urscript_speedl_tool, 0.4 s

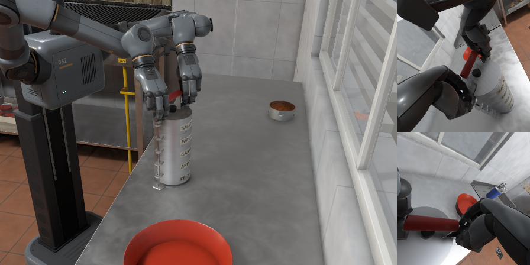R -102 498 1033, 0 100 0, 45 0 -89, 20, tips 16 29 123, 25 65 124, 6 65 125, -13 42 57. L -25 498 1159, 1 100 0, -32 0 95, 20, tips 18 -29 123, 25 -65 125, 6 -65 124, -13 -42 57. Base. Camera 764, 2 47 88, 100 -3 0

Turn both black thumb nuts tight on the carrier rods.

speedl(in_tool([-0.002, 0.000, 0.000, 0.00, 0.01, 0.10]), a=5) # right
rq_move(242) # right
set_thumb([0.002, 0.008, -0.002]) # right
set_index([-0.002, -0.001, -0.002]) # right
set_middle([0.000, 0.000, -0.002]) # right
set_ring([0.000, 0.003, -0.003]) # right
speedl(in_tool([-0.001, 0.001, 0.000, 0.01, 0.01, 0.03]), a=5) # left
rq_move(242) # left
set_thumb([-0.001, 0.006, 0.003]) # left
set_index([0.000, 0.000, 0.000]) # left
set_middle([0.000, -0.002, 0.003]) # left
set_ring([0.000, 0.000, 0.000]) # left
set_base([0.000, 0.000, 0.000])
